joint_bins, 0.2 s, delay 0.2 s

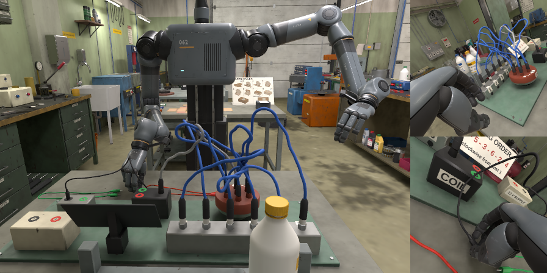R joints -23 12 -26 110 -24 -55 45, 420 -206 29, 2 -1 -100, 97 -24 2, 7, tips 17 36 123, 25 64 124, 6 55 124, -14 43 57. L joints -16 111 -43 98 33 48 55, 420 470 222, 17 -39 -90, -82 45 -35, 24, tips 16 -27 124, 25 -67 125, 6 -67 125, -13 -41 66. Torso joints 784. Base. Camera 1281 106 473, -96 -8 -28, -8 100 -1

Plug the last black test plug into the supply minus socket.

108 127 130 137 115 132 142 0 128 128 128 128 128 128 128 128 128 128 128 128 129 126 129 127 125 127 130 63 128 128 128 128 128 128 128 128 128 128 128 128 128 128 128 128
